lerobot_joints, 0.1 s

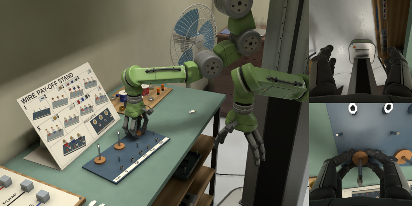R joints 36 -22 70 45 37 -113 -5, 401 -427 25, 0 0 -100, 99 12 0, 23, tips 19 -20 147, 18 20 146, -18 20 146, -18 -20 146. L joints -28 -38 87 60 127 138 -115, 387 35 131, 0 0 -100, 0 -100 0, 126, tips 18 74 147, 18 -74 147, -18 -74 147, -18 74 147. Torso joints 733. Base. Camera 1205 430 748, -65 -61 -45, -67 74 -3
{"right_j1.pos": 35.6, "right_j2.pos": -21.9, "right_j3.pos": 70.0, "right_j4.pos": 44.8, "right_j5.pos": 37.2, "right_j6.pos": -113.5, "right_j7.pos": -4.9, "right_grip.pos": 19, "right_thumb_x.pos": 19.0, "right_thumb_y.pos": -19.6, "right_thumb_z.pos": 146.9, "right_index_x.pos": 18.4, "right_index_y.pos": 19.8, "right_index_z.pos": 146.2, "right_middle_x.pos": -18.4, "right_middle_y.pos": 20.4, "right_middle_z.pos": 146.2, "right_ring_x.pos": -18.4, "right_ring_y.pos": -20.5, "right_ring_z.pos": 146.1, "left_j1.pos": -27.9, "left_j2.pos": -38.2, "left_j3.pos": 86.5, "left_j4.pos": 59.8, "left_j5.pos": 127.2, "left_j6.pos": 138.5, "left_j7.pos": -115.0, "left_grip.pos": 100, "left_thumb_x.pos": 18.4, "left_thumb_y.pos": 74.0, "left_thumb_z.pos": 146.6, "left_index_x.pos": 18.4, "left_index_y.pos": -74.1, "left_index_z.pos": 146.5, "left_middle_x.pos": -18.4, "left_middle_y.pos": -74.1, "left_middle_z.pos": 146.5, "left_ring_x.pos": -18.4, "left_ring_y.pos": 74.1, "left_ring_z.pos": 146.5, "t1.pos": 733.1, "forward.pos": 0.0, "left.pos": 0.0, "turn_left.pos": 0.0}

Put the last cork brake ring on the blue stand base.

{"right_j1.pos": 35.5, "right_j2.pos": -21.9, "right_j3.pos": 69.9, "right_j4.pos": 44.8, "right_j5.pos": 37.2, "right_j6.pos": -113.3, "right_j7.pos": -4.9, "right_grip.pos": 21, "right_thumb_x.pos": 19.0, "right_thumb_y.pos": -21.6, "right_thumb_z.pos": 146.9, "right_index_x.pos": 18.4, "right_index_y.pos": 21.8, "right_index_z.pos": 146.2, "right_middle_x.pos": -18.4, "right_middle_y.pos": 22.4, "right_middle_z.pos": 146.2, "right_ring_x.pos": -18.4, "right_ring_y.pos": -22.5, "right_ring_z.pos": 146.1, "left_j1.pos": -27.9, "left_j2.pos": -38.2, "left_j3.pos": 86.6, "left_j4.pos": 59.7, "left_j5.pos": 127.2, "left_j6.pos": 138.5, "left_j7.pos": -115.0, "left_grip.pos": 100, "left_thumb_x.pos": 18.4, "left_thumb_y.pos": 74.0, "left_thumb_z.pos": 146.6, "left_index_x.pos": 18.4, "left_index_y.pos": -74.1, "left_index_z.pos": 146.5, "left_middle_x.pos": -18.4, "left_middle_y.pos": -74.1, "left_middle_z.pos": 146.5, "left_ring_x.pos": -18.4, "left_ring_y.pos": 74.1, "left_ring_z.pos": 146.5, "t1.pos": 733.1, "forward.pos": 0.1, "left.pos": 0.1, "turn_left.pos": 0.0}
